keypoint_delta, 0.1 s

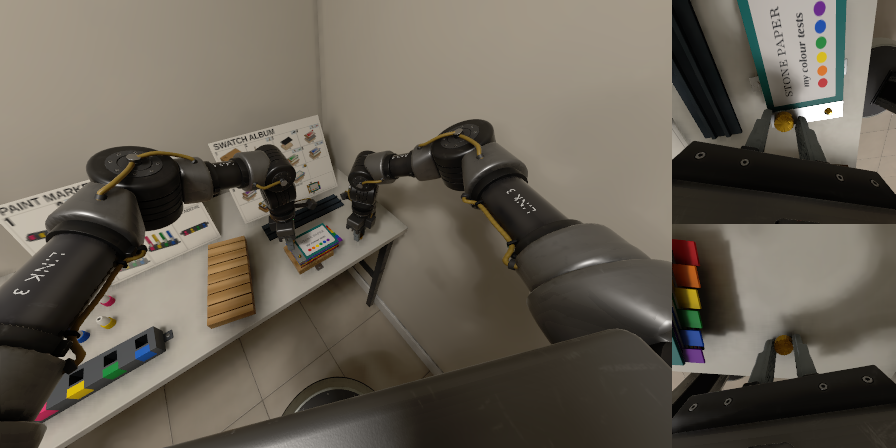R 85 635 504, 1 100 0, 60 0 80, 24. L -147 580 435, 0 100 0, 19 0 -98, 34. Base. Head -12 49. Camera 1450, 0 75 66, 100 0 0

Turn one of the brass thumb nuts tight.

R500500500503500505496500495 L500500499524500512476500489
